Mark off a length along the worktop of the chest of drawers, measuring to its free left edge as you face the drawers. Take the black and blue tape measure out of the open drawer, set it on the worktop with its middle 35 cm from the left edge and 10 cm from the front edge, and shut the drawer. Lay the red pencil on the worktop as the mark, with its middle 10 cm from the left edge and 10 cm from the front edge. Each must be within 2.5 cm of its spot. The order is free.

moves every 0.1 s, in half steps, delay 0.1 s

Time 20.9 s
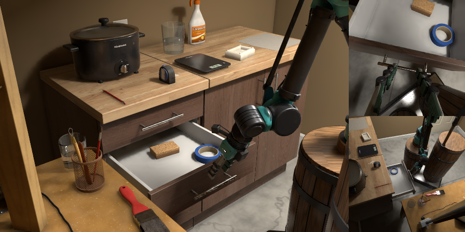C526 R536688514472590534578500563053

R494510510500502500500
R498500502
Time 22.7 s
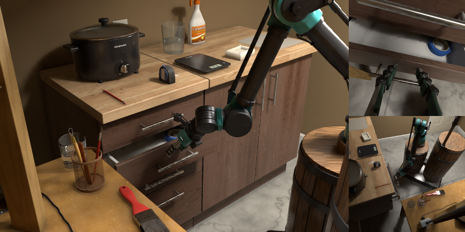C526 R497691564459575552578500562053

R454498560508500506500
R464498546
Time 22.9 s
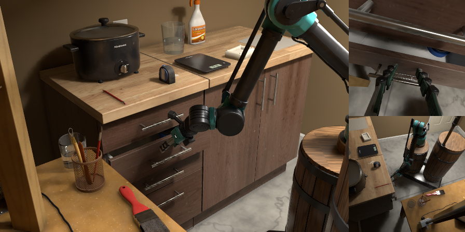C526 R491692571457573554578500562053

R476496532502500502500
R484496522
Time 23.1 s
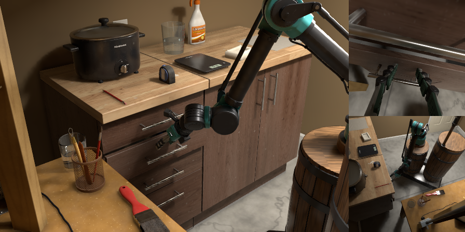C526 R488692574457572554578500562053

R488496516
R490498512
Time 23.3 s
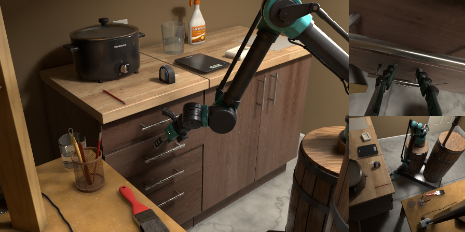C526 R487691576457572554578500562053

R494498506
hold
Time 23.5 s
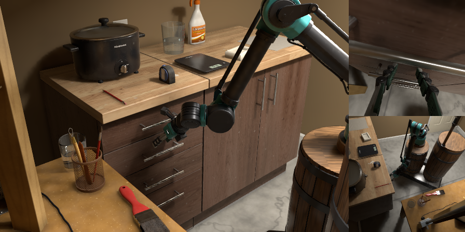C526 R486692577457572554578500562053

hold
hold
R514484484
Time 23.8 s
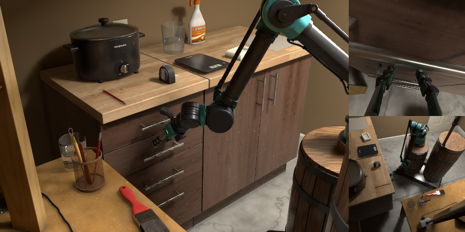C526 R486692577457572554578500562053

R528470468
R540454450
